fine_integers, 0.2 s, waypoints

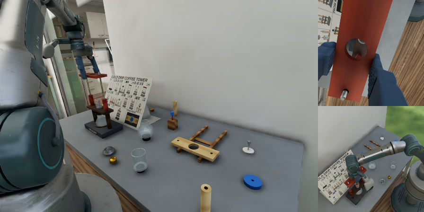R 487 444 310, -1 -5 -100, -98 20 0, 57. Base. Camera -23 -320 423, 79 51 -34, 52 -85 -7
48718,44384,30952,19632,-24017,503,5741,0,0,0

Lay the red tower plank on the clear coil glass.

48659,44342,28071,19632,-24018,515,4890,40,74,1
